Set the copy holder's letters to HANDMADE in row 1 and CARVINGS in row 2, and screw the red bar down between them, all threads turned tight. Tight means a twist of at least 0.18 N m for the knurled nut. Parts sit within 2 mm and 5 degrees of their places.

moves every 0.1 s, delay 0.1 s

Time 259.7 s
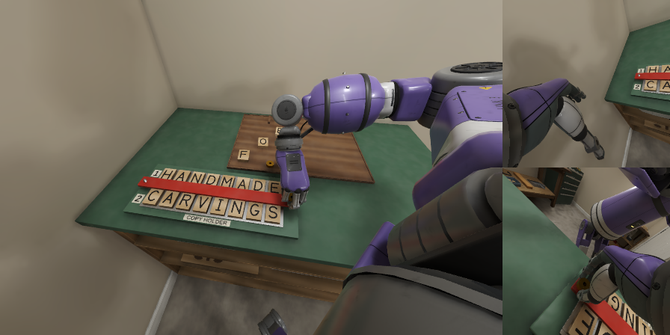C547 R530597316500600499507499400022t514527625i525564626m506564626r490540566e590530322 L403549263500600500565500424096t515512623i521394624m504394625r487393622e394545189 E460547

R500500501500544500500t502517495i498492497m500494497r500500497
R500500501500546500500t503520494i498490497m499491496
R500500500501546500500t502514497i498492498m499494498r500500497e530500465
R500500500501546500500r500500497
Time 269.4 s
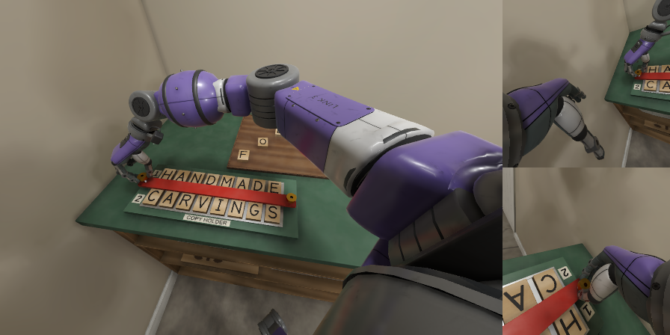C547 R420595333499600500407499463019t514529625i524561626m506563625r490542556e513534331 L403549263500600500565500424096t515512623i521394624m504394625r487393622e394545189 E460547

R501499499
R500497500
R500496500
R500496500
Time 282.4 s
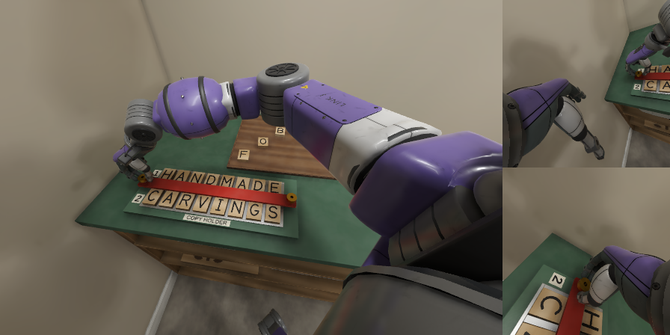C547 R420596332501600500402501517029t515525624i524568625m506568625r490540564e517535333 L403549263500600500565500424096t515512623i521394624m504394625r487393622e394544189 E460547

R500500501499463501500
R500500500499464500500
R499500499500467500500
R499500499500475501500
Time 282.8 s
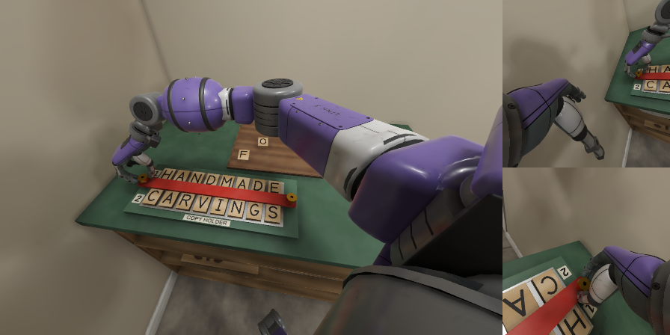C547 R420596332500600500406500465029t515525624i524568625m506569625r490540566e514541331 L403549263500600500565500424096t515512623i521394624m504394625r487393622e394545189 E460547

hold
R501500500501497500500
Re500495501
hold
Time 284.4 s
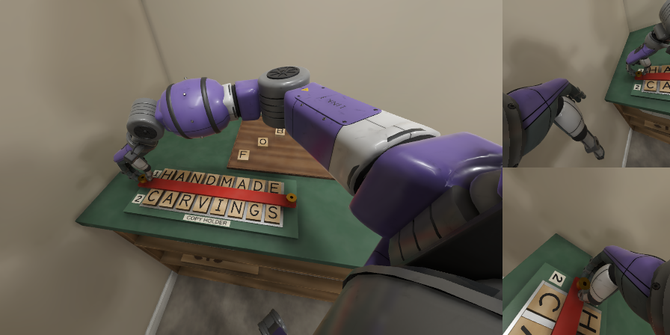C547 R420596332500600500405500532020t514529624i523565625m506563625r490540563e517537333 L403549263500600500565500424096t515512623i521394624m504394625r487393622e394545189 E460547

R499500499500548500500r500500497
R499500500500550499500
R499500500500549499500m500492497r500500497e464503483
R499500500500550499500
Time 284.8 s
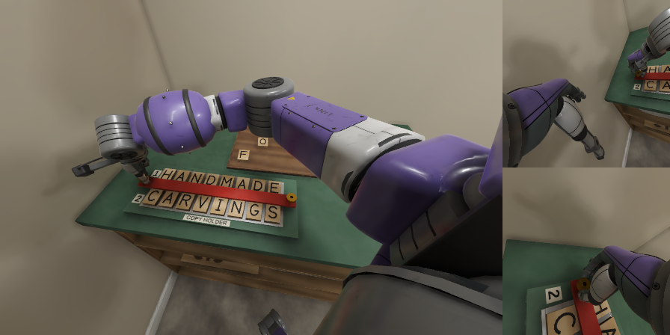C547 R420596332500600500441500581019t513528624i523563625m506562625r490540560e511539330 L403549263500600500565500424096t515512623i521394624m504394625r487393622e394545189 E460547

R499501500500549499500t504518495r500501497e459501475
R499501499500551499500
R499500499500548499500e459501467
R499501499500542499500i500495498r500501499
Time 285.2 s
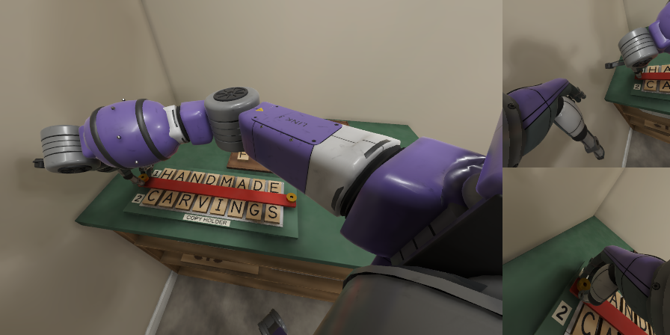C547 R420596332499600500508500600019t513528624i523563625m506562625r490541557e495540320 L403549263500600500565500424096t515512623i521394624m504394625r487393622e393545189 E460547

R499501500500533499500
R499501500500520499500
Rt506518495r500501499
hold
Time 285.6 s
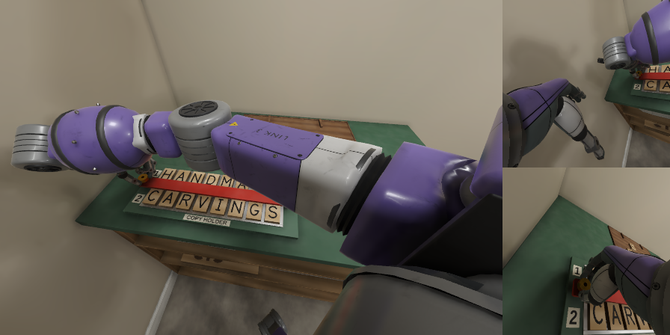C547 R420596332500600501546499589019t512528624i524563624m506562625r490542556e483541308 L403549263500600500565500424096t515512623i521394624m504394625r487393622e394545189 E460547

hold
R500500501500500500500
hold
R499501501
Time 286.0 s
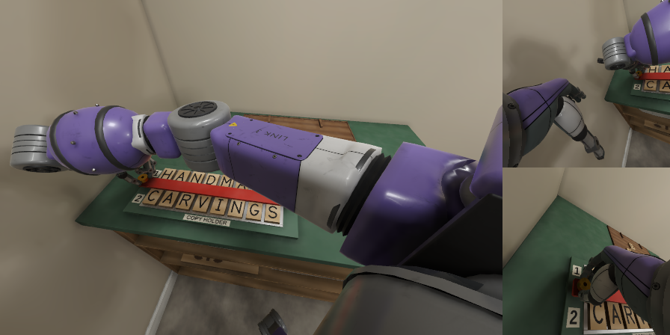C547 R420596332500600501546499589019t513528624i524563624m506562625r490543556e483541309 L403549263500600500565500424096t515512623i521394624m504394625r487393622e394545189 E460547

hold
Rt504512497i499496499m500495498
R499501501499498500500t501503500i500499500m500499500
R499501500499493500500t500499500i500501500m500501500
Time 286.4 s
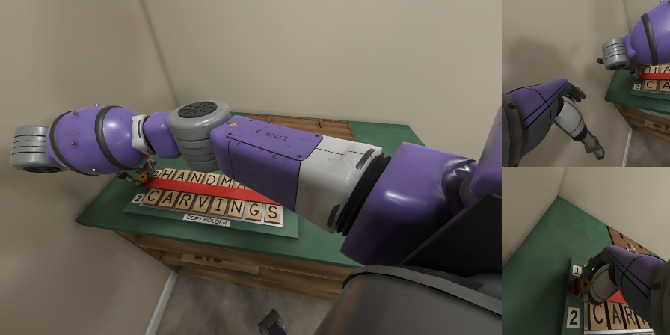C547 R420596332500600501546499589020t513528624i524563625m506562625r490543556e483541309 L403549263500600500565500424096t515512623i521394624m504394625r487393622e393545189 E460547

R499501500499482499500t500499500i500502500m500501500
R500501500499470499500t501498500i500502500m500502500
R501500500499460500500t501498500i500503500m500502500e532495531
R501500500499454500500t500498500i500502500
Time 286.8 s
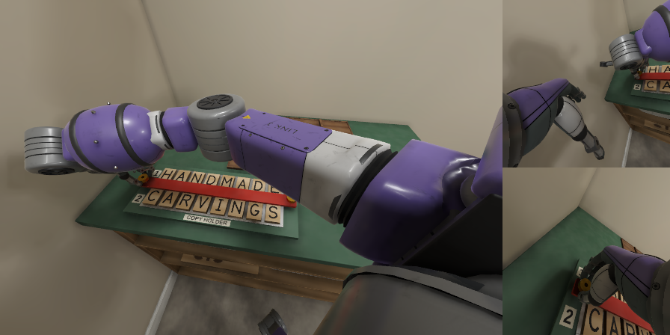C547 R420596332500600501515499599025t513526624i524565625m506565626r490543556e489541315 L403549263500600500565500424096t515512623i521394624m504394625r487393622e394545189 E460547

R501500500499452500500i500500499
R500500500499451500500i500499500m500501500r500500501e539495525
R500500500499452500500t501500500m500503500r500499502
R500500500499452500500i500502501r500499505e532496516
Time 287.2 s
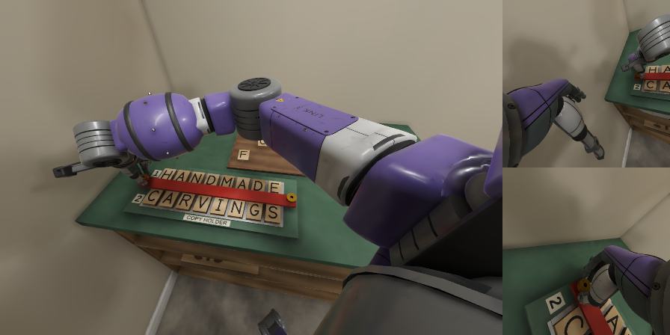C547 R420596332500600500447500585027t513524624i524566624m506566626r490543556e505538327 L403549263500600500565500424096t515512623i521394624m504394625r487393622e394545189 E460547

R500500500499451501500t502500500r500499505
R500499501499452501500r500499506e522497509
R500499501499456501500r500499505e513494505
R499499501499459501500i500501500r500499504
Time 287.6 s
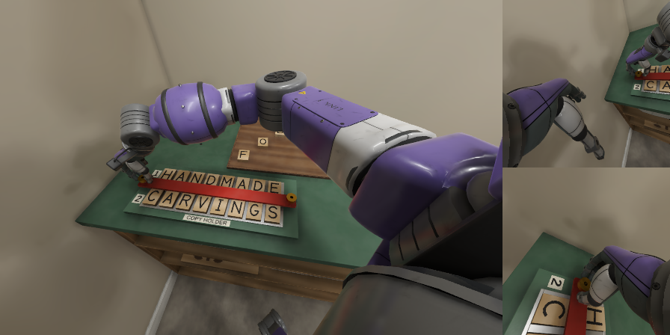C547 R420596332501600500405501531029t514524624i524568625m506569626r490541563e516537332 L403549263500600500565500424096t515512623i521394624m504394625r487393622e394545189 E460547

R499499501499461501500
R499500500499462501500
R499500501500462501500
R500501500500465500500
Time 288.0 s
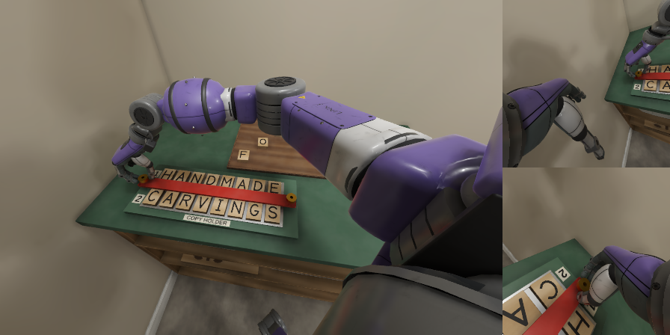C547 R420596332500600500403500475029t515524624i524569625m506569626r490540566e516539332 L403549263500600500565500424096t515512623i521394624m504394625r487393622e394545189 E460547

R500500499500472500500
R500500499500484501500
hold
hold
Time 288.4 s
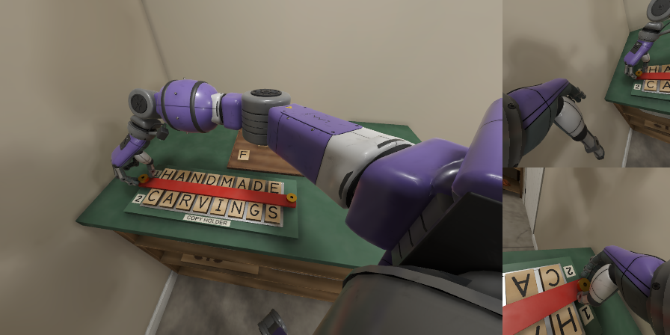C547 R420597332499600500416499445029t515524624i524569625m506569626r490540566e509543328 L403549263500600500565500424096t515512623i521394624m504394625r487393622e394545189 E460547

hold
R500500500500502499500t500504500i500497500m500495499
R500500500500506499500t500505500i500496500
R500500501500516500500t500505500m500495500e514493508
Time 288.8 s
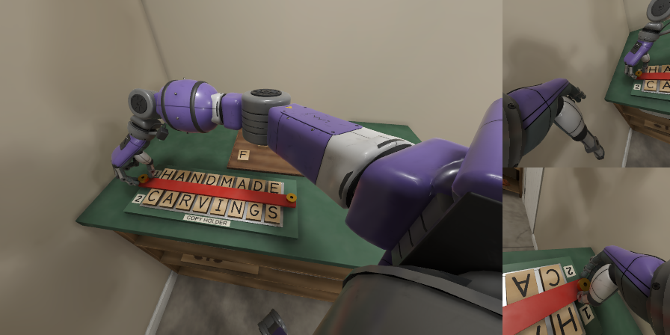C547 R420597332500600500415500447026t515526624i524567625m506566625r490540566e509543328 L403549263500600500565500424096t515512623i521394624m504394625r487393622e394545189 E460547

R500500501501527500500t500499500i500496500m500496500
R500500500500534500500i500496500m501496500
R500500500500537500500t501504499i499499500m500499499
R500500500500539500500t502513497i499498499m500497498r500500498e509488505
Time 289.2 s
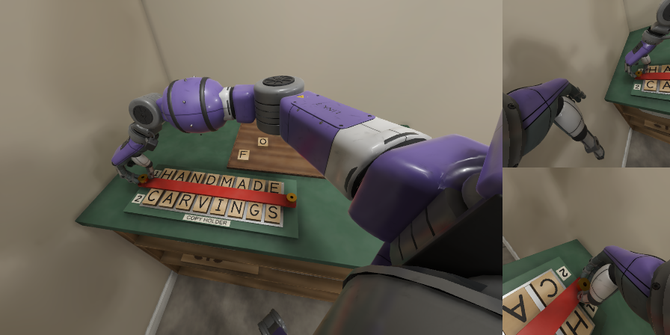C547 R420596332500600500401500484023t514525625i524563625m506563626r490540566e515539332 L403549263500600500565500424096t515512623i521394624m504394625r487393622e394545189 E460547

R501500500500539500500t503519495i499496498m499493497r500500497
R500500500499540500500t503519495i499493498m500492497
R499500500500544500500m500491497r500500497
R499500500500547500500t502516495r500500497
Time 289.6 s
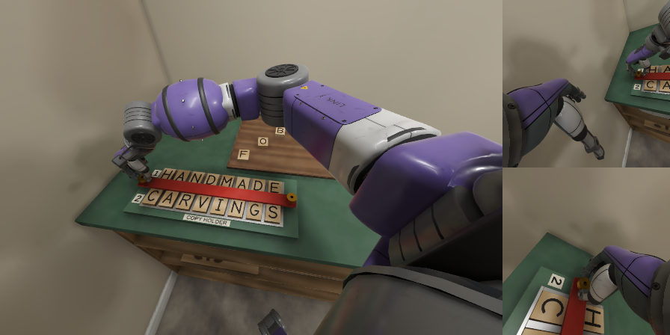C547 R420596332500600500412500547020t515529624i524564625m506564625r490540562e516535332 L403548263500600500565500424096t515512623i521394624m504394625r487393622e394544189 E460547

R499500500500550500500e470501487
R499500500500550500500r500500497
R499500500500550499500
R499500500500549499500e460505475
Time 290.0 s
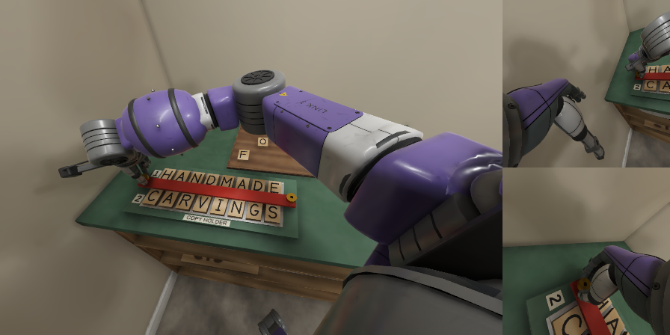C547 R420596332499600500456500590020t514528624i524563625m506563625r490540559e507536328 L403549263500600500565500424096t515512623i521394624m504394625r487393622e394545189 E460547

R499500500500550499500t503518495i499495498r500501498
R500500500500549499500
R500500500500543499500
R500501500500533499500t505518495r500501499
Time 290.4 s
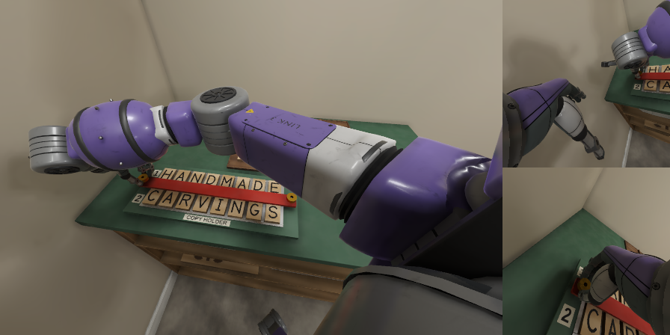C547 R420596332499600500530500595020t513528624i524563625m506564625r490541557e488539313 L403548263500600500565500424096t515512623i521394624m504394625r487393622e394544189 E460547

R500501500500520499500
hold
R500500500m499491496r500501499
hold
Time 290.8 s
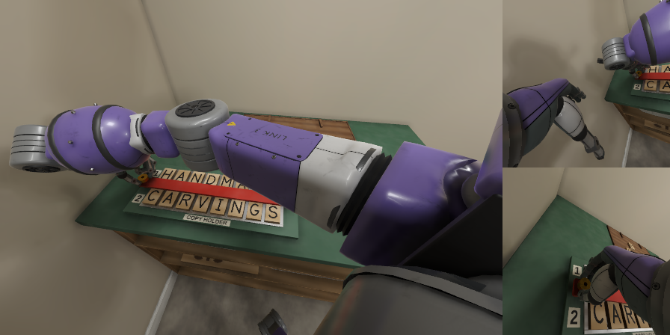C547 R420596332500600501546499589020t514529624i524563625m506564625r490542556e483540308 L403548263500600500565500424096t515512623i521394624m504394625r487393622e394544189 E460547

R500500500499500500500t503514496i499495499m500493497
R500500500499499500500t501505499i500498500m500497499
R500500500499495500500t500499500i500501500m501500500r500499501
R500500501499485500500t500499500m500501500e512495514
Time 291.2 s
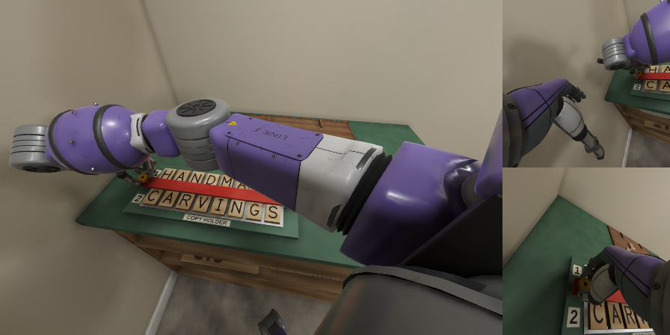C547 R420596332500600501545499589021t514528624i524564625m506564625r490543555e483540309 L403548263500600500565500424096t515512623i521394624m504394625r487393622e394544189 E460547

R500501501499473500500t500499500i500502500m500502500
R500501501500463500500t500498500i500502500m500503500
R500501500500455500500e537494532
R501500500499452500500t500498500
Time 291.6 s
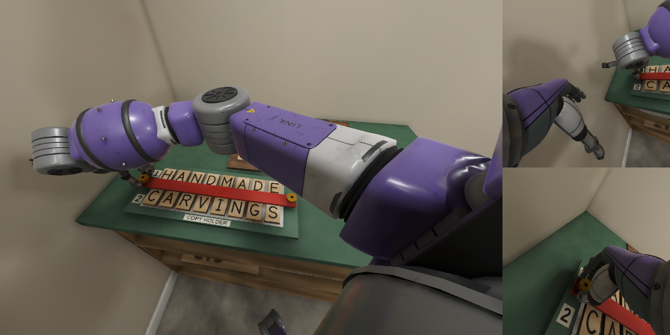C547 R420596332500600501504499600026t514525624i524566625m506567625r490542556e491539317 L403549263500600500565500424096t515512623i521394624m504394625r487393622e394545189 E460547

R501500500499451500500t500499500m500502500r500499502e540493527
R500500500499451501500i500501500r500499505
R500500500499450501500t501501500i500502500r500499505e537496519
R500500500499451501500r500499506
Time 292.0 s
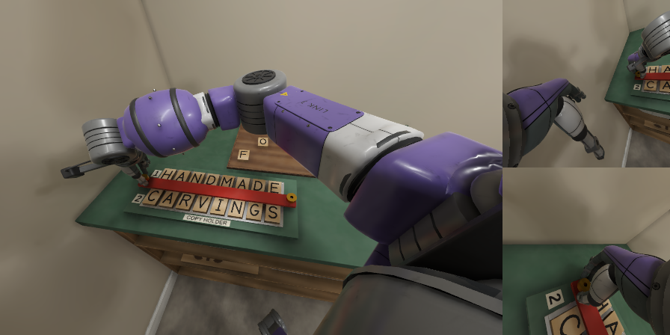C547 R420596332500600500437500578029t514524624i524567625m506569626r490541560e507536328 L403549263500600500565500424096t515512623i521394624m504394625r487393622e394545189 E460547

R500499501499452501500r500500505
R499499501500456501500e515494506
R499499501500459501500r500500502
R499499501499462501500
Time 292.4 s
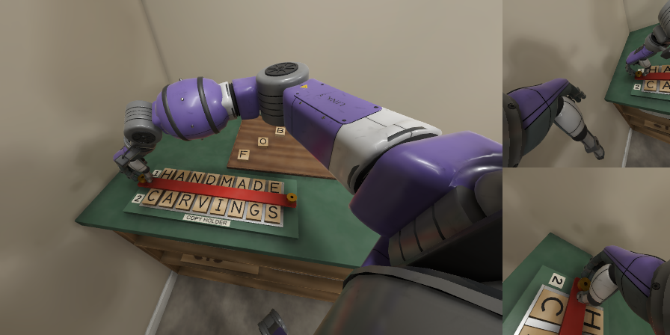C547 R420596332500600501402500521029t515525624i524569625m506569626r490541565e517534333 L403548263500600500565500424096t515512623i521394624m504394625r487393622e394544189 E460547

R500500501499462501500
R500500500500463501500
R500500500500465500500
R499500500500468500500
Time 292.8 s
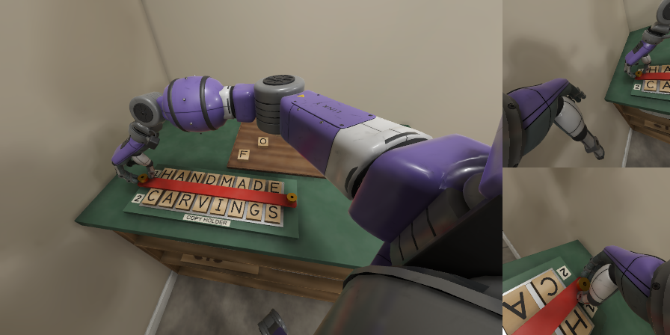C547 R420596332500600500405500468029t515525624i524569625m506569626r490540566e516539332 L403548263500600500565500424096t515512623i521394624m504394625r487393622e394544189 E460547

R499500500500478500500
R500500499500490500500
hold
hold
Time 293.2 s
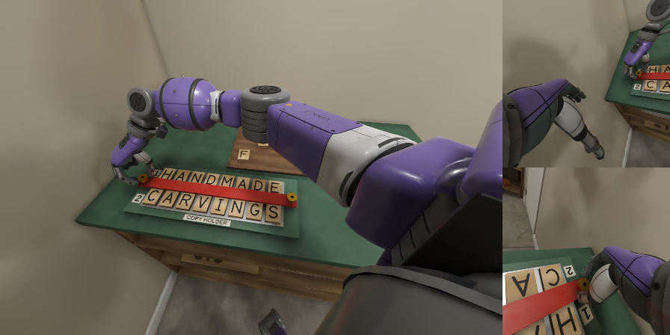C547 R420596332500600500416500445029t515525624i524569625m506569626r490540566e509542328 L403548263500600500565500424096t515512623i521394624m504394625r487393622e394544189 E460547

R500501501500502500500t500501500m500498500
R500500501500506500500t500505500i500497501m500494500
R500500500501517500500
R500500500501527500500t500501500i500495500m500494500
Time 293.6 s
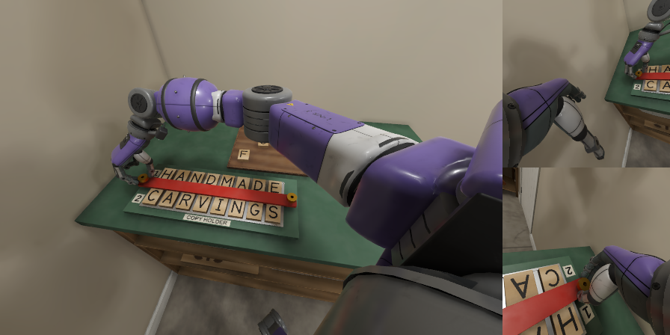C547 R420596332500600500413500451025t515527625i524567626m506565626r490540566e510542329 L403548263500600500565500424096t515512623i521394624m504394625r487393622e394544189 E460547

R500500500500534500500i500493500m500494500
R500500500500536500500t501502499i500498499m500498499
R500500500500538500500t501509498i499497499m500496498r500500499
R501501500499539500500t502516496i499495498m500494497r500500497
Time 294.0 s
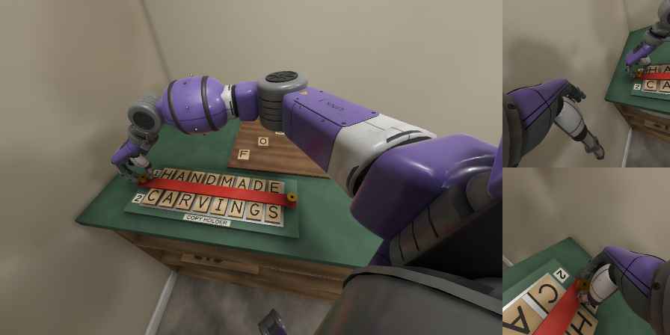C547 R420596332500600501400500498022t514527624i524564626m506563626r490540566e517537332 L403548263500600500565500424096t515512623i521394624m504394625r487393622e394544189 E460547

R500500500499540500500t502519495i498491498m500492497
R500500499500543500500t503517495i499491497r500500497
R499500499500547499500t504517495r500500497
R499500499500549499500m499492496
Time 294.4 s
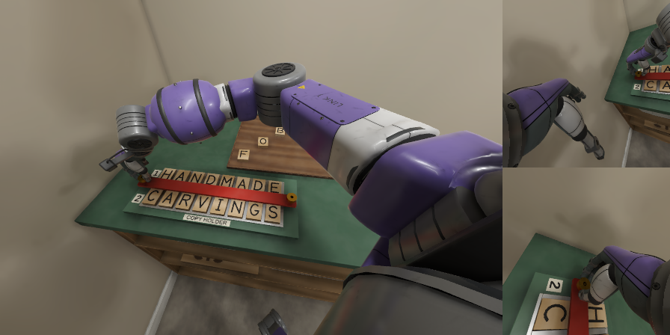C547 R420596332500600500421500562018t513529624i524563625m507562625r490540562e513535331 L403548263500600500565500424096t515512623i521394624m504394625r487393622e394544189 E460547

R499500500500550500500r500500497e465503483
R499500500501549500500
R499500499501549499500t505518495i498492498m500493497r500501497
R499500499500550499500e459506470
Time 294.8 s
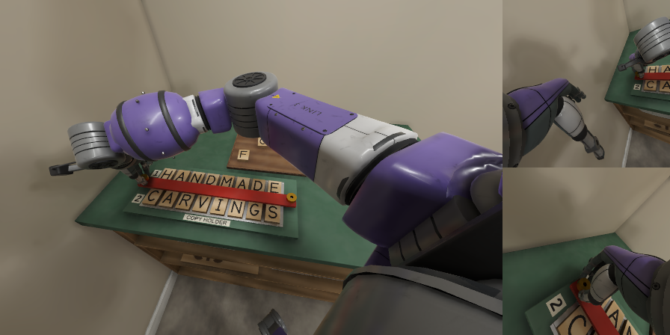C547 R420596332499600500472500596018t513529624i524563625m506561625r490540559e503536326 L403549263500600500565500424096t515512623i521394624m504394625r487393622e393544189 E460547

R499500499500550499500
R499500499500543499500t506518495r500501498
R499501499499533499500
R499501500499519499500
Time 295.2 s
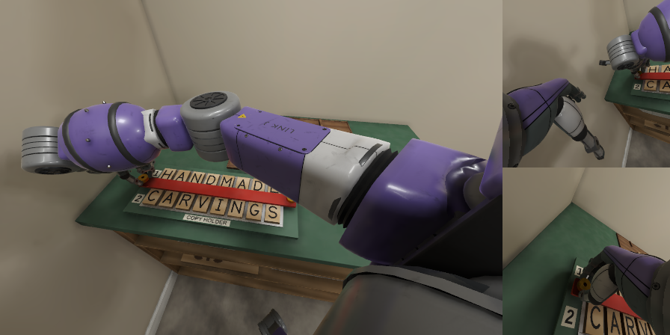C547 R420596332499600501536500593019t512529624i524563625m506562625r490542556e487539313 L403549263500600500565500424096t515512623i521394624m504394625r487393622e394545189 E460547

hold
R499501500500502500500
Rt508519495r500501500
hold
